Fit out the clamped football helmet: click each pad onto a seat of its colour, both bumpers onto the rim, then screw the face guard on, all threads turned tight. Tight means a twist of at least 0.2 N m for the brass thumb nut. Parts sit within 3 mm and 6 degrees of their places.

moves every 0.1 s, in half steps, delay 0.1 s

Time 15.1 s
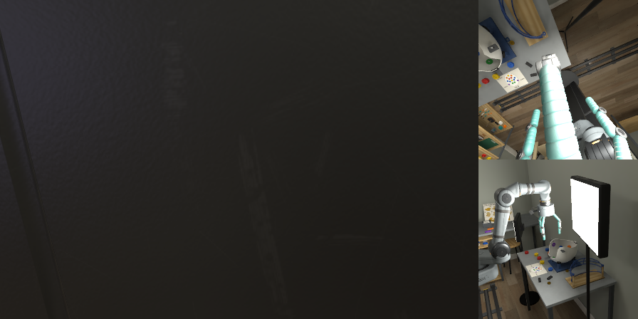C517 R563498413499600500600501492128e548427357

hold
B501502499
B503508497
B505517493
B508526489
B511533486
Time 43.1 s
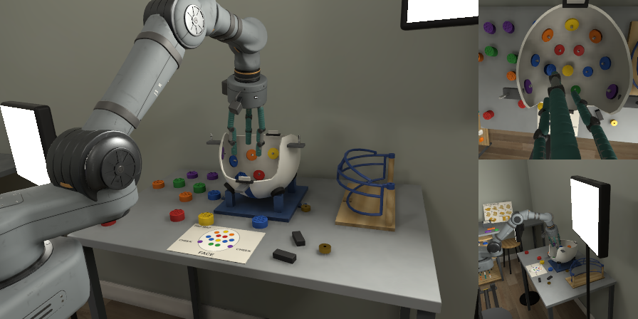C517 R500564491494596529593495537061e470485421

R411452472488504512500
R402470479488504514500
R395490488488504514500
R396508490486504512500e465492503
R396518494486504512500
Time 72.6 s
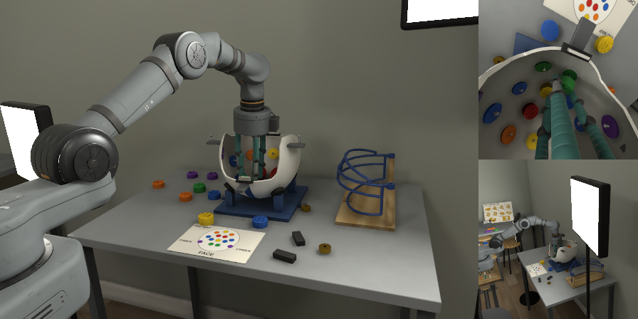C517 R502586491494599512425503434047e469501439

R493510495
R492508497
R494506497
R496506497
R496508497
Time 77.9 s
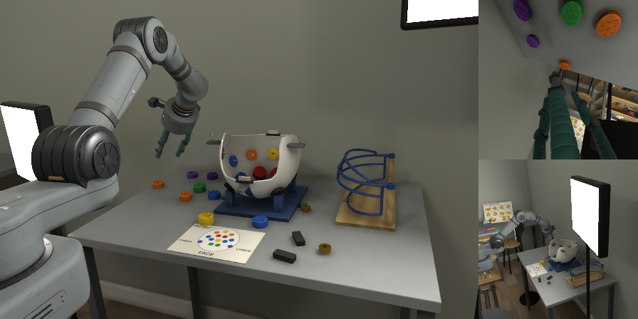C517 R433575535457571556528569433061e449492443

R451570539519486495500
R463564533517488495500
R476552525513492496500
R485538516509496497500
R495520507
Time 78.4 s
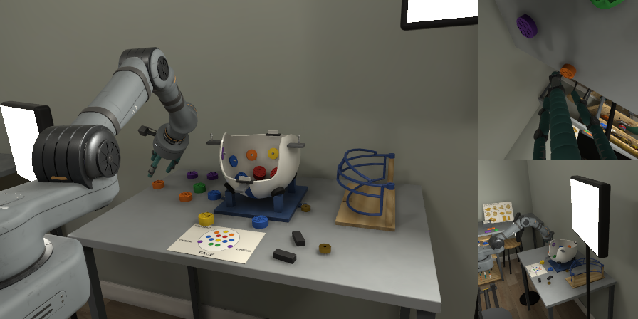C517 R423591544454565560538576447061e446506453

hold
hold
hold
R497514508
R492528513
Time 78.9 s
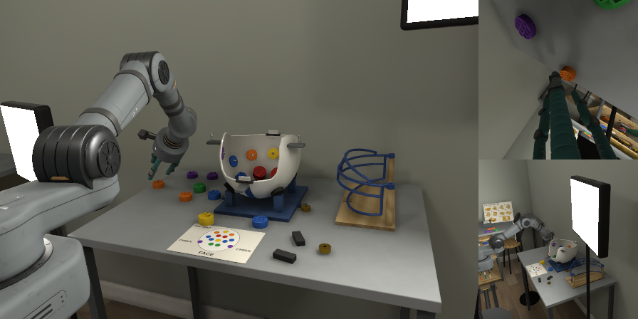C517 R422593544454564561538576448061e446509454

R490534513
R490530511
R493522509
R495516507500500500500
R499510504
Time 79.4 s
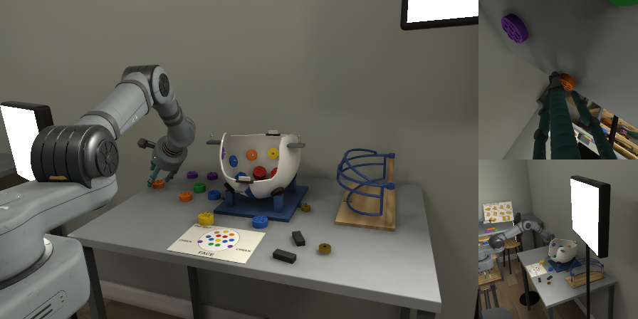C517 R420600547454565561539576448061e445516458

R500504502500500500482
R500502500
R498504502
hold
R500502500
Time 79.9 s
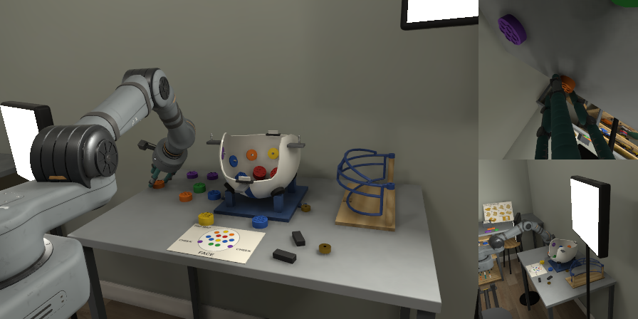C517 R420602548454565561539576448048e444517458

hold
hold
R505484495500500500505
R512466490501498496500
R525444484502494488500
R538432480503492480500
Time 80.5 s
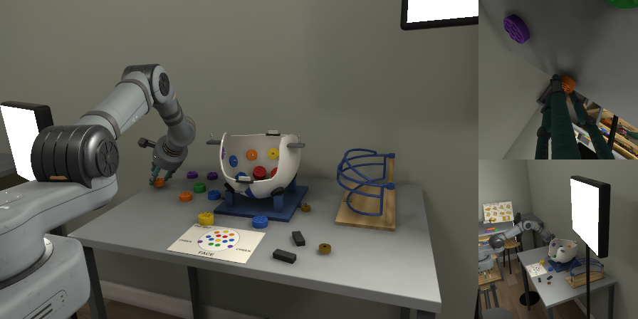C517 R421599547454565561540576449047e445514457

R554428476502490476500
R567428474502488474500
R575430475502486472500
R579432476502488472500
R583434476500488472500
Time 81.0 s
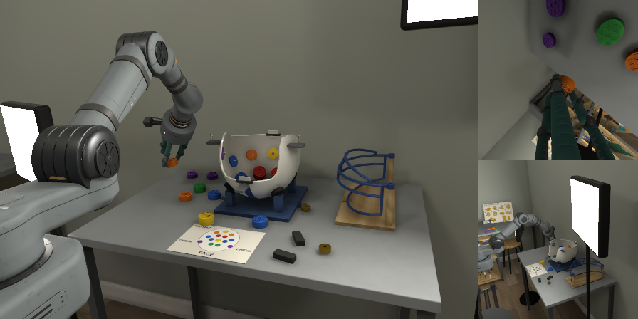C517 R436579540464572559561566456047e448498447

R585436477500486472500
R587440477500486474500
R590442478500486474500
R590444478500486472500
R590446478501486470500
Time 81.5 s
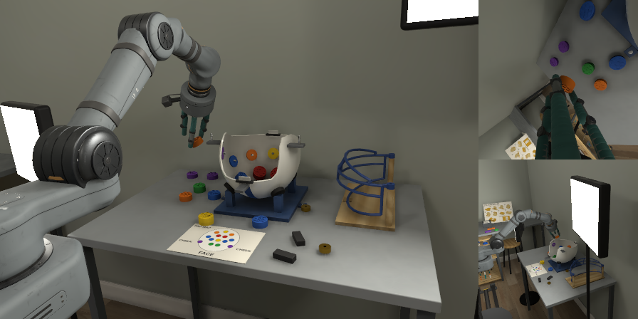C517 R459562533476580555580548465047e454491440

R592450478499486469500
R595458476498484471500
R597470475499484469500
R598484471497484469500
R590506465495482469500
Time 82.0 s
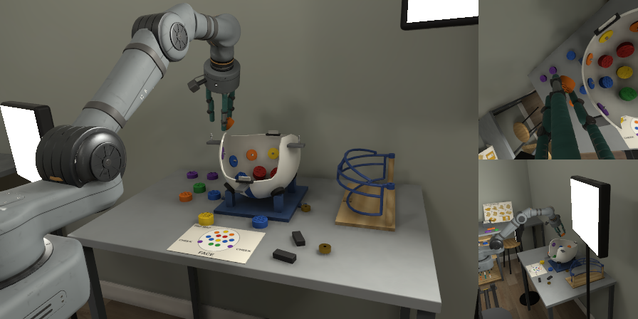C517 R484550526492585552595523478047e461492437

R584528465495482467500
R577548463495482467500
R567564462495482469500
R558576464493482469500
R554582468491482468500
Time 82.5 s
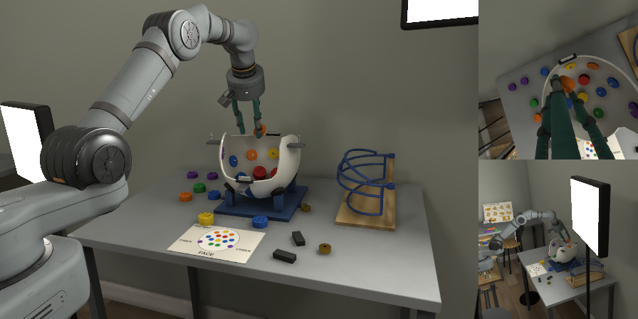C517 R505557517507587548600495494047e467491432

R546574477492484472500
R541560484493486477500
R533540493493490481500
R524522502496494487500
R512508504497498493500
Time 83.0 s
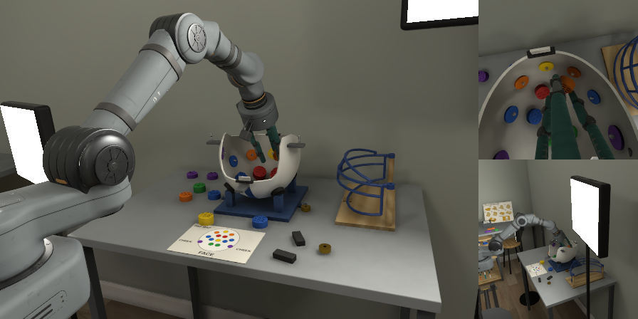C517 R519577510523587544594469511047e470494432

R504502501
hold
hold
R506500503
R512502504
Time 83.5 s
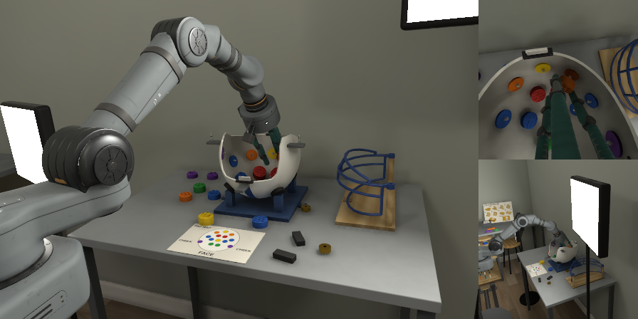C517 R521578510526587543593466512047e471495433

R514504504
R512504504
R510502504
R508502503
R508502503
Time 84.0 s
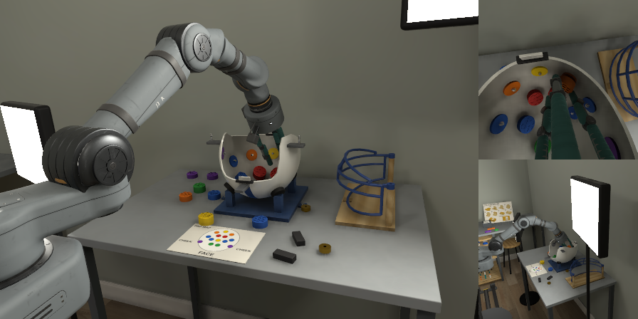C517 R524579511525587543593467512047e473498434

R508502503
hold
hold
R512504502502500498490
R520504501
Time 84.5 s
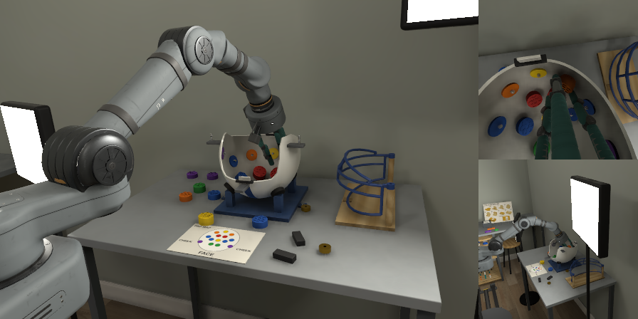C517 R525579512525587543594467512047e473499434

R528506502501502496500
R536508504501504494500
R538510504
R534508503
R522506501500502498500
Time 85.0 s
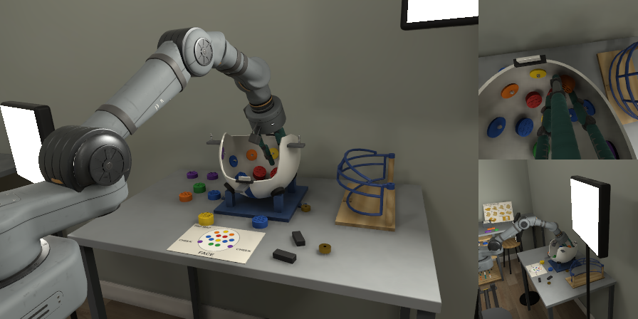C517 R525579512526587543593466512046e474500435

R510504502500500498506
R504502501500500500500
R500500500
R500500498500500500500
R500500498
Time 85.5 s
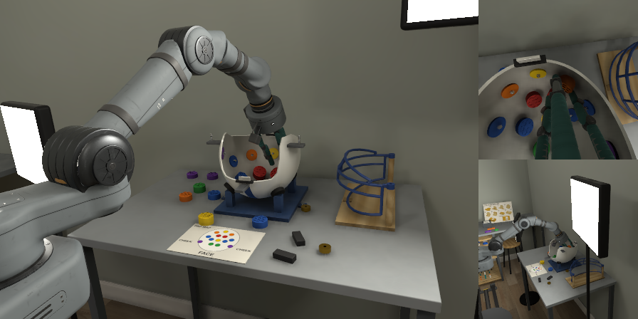C517 R525579512525587543593467512047e473499434

hold
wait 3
R500500500500500500510
R500500500500500500509
R497494495
R489486492
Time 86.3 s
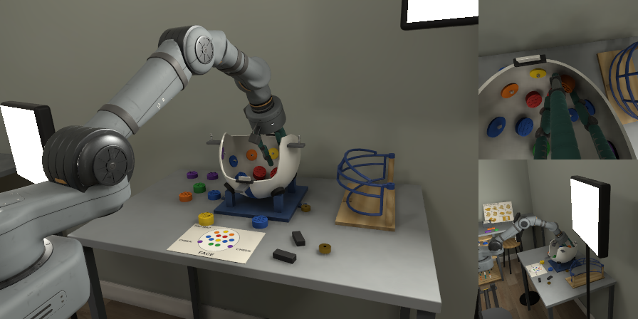C517 R525579512525587543593466512056e473499434

R482478487
R476472482500504500500
R470458473498512502500
R459446467495520503500
R447436461496526501500
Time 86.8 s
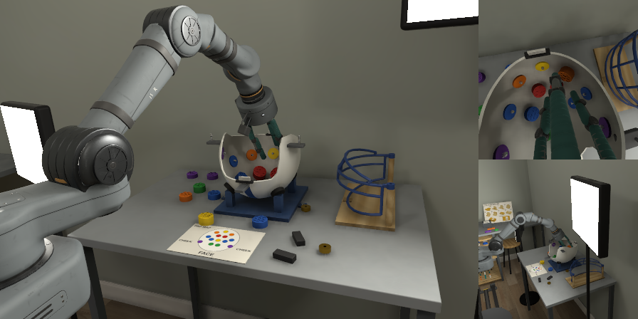C517 R518571507527587541594467507056e468490430

R442430457496532501505
R440430454496536501500
R442434455496536501500
R442442457496536499500
R442452459496538497500
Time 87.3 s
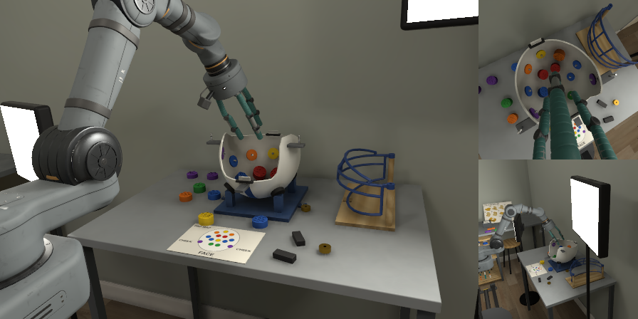C517 R504554496536588531593468482061e450476423

R441468463497538495500
R440486466499538494500
R440506470499538494500
R439524474499536492500
R441540477502536490500
